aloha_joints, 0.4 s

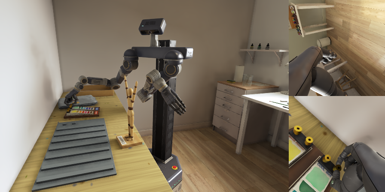R joints 85 49 -71 84 40 -64 11, 480 -510 52, -1 0 -100, 93 -38 -1, 2, tips 17 35 106, 19 60 107, 6 43 65, -10 40 58, -21 40 53. L joints -69 45 81 135 -95 -94 -35, 199 341 186, -70 29 -65, -58 -76 29, 96, tips 15 12 123, 21 -106 124, 4 -106 125, -13 -107 122, -28 -104 102. Torso joints 515. Base. Camera 1057 882 533, -70 -66 -27, -69 72 1
[-1.201, 0.787, 1.409, 2.355, -1.660, -1.636, -0.614, 1.00, 0.015, 0.012, 0.123, 0.021, -0.106, 0.124, 0.004, -0.106, 0.125, -0.013, -0.107, 0.122, -0.028, -0.104, 0.102, 1.486, 0.860, -1.246, 1.470, 0.699, -1.119, 0.196, 0.02, 0.017, 0.035, 0.106, 0.019, 0.060, 0.107, 0.006, 0.043, 0.065, -0.010, 0.040, 0.058, -0.021, 0.040, 0.053, 0.515, 0.000, 0.000, 0.000]

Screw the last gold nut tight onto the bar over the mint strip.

[-1.199, 0.789, 1.407, 2.354, -1.661, -1.636, -0.615, 1.00, 0.015, 0.012, 0.123, 0.021, -0.106, 0.124, 0.004, -0.106, 0.125, -0.013, -0.107, 0.122, -0.028, -0.104, 0.102, 1.208, 0.804, -1.148, 1.458, 0.141, -1.537, 1.148, 0.00, 0.019, 0.041, 0.103, 0.020, 0.054, 0.104, 0.006, 0.044, 0.063, -0.011, 0.042, 0.056, -0.022, 0.042, 0.051, 0.515, 0.000, 0.000, 0.000]
